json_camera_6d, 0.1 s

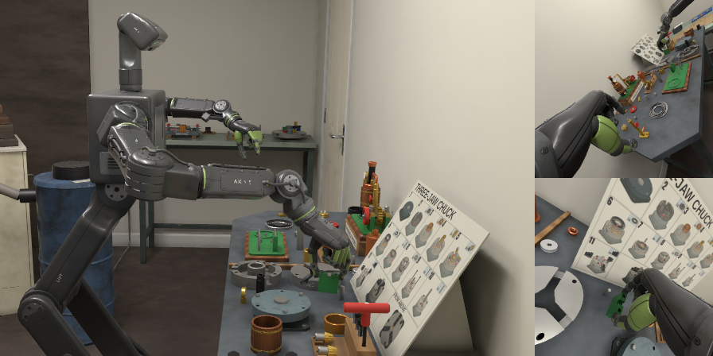R 140 214 1296, -2 98 21, 97 7 -22, 25, tips 15 18 124, 15 72 125, 6 44 65, -9 40 58, -21 40 53. L -57 -84 2023, 26 96 -10, -64 25 73, 35, tips 15 -13 125, 15 -81 126, 6 -43 74, -10 -40 66, -21 -39 60. Base. Camera 546, 3 -98 -21
{"right": {"position": [0.140, 0.214, 1.296], "rotation": [0.226, -0.196, 0.954, 0.974, 0.066, -0.217], "gripper": 0.025, "thumb": [0.015, 0.018, 0.124], "index": [0.015, 0.072, 0.125], "middle": [0.006, 0.044, 0.065], "ring": [-0.009, 0.040, 0.058], "little": [-0.021, 0.040, 0.053]}, "left": {"position": [-0.057, -0.084, 2.023], "rotation": [-0.724, 0.121, -0.680, -0.641, 0.247, 0.727], "gripper": 0.035, "thumb": [0.015, -0.013, 0.125], "index": [0.015, -0.081, 0.126], "middle": [0.006, -0.043, 0.074], "ring": [-0.010, -0.040, 0.066], "little": [-0.021, -0.039, 0.060]}, "base": [0.000, 0.000, 0.000]}

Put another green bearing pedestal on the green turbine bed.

{"right": {"position": [0.118, 0.188, 1.333], "rotation": [-0.023, -0.207, 0.978, 1.000, 0.017, 0.027], "gripper": 0.010, "thumb": [0.016, 0.029, 0.123], "index": [0.016, 0.062, 0.123], "middle": [0.006, 0.044, 0.064], "ring": [-0.010, 0.041, 0.058], "little": [-0.021, 0.040, 0.052]}, "left": {"position": [-0.057, -0.084, 2.023], "rotation": [-0.724, 0.122, -0.679, -0.641, 0.248, 0.727], "gripper": 0.034, "thumb": [0.015, -0.013, 0.125], "index": [0.015, -0.081, 0.126], "middle": [0.006, -0.043, 0.074], "ring": [-0.010, -0.040, 0.066], "little": [-0.021, -0.039, 0.060]}, "base": [0.000, 0.000, 0.000]}
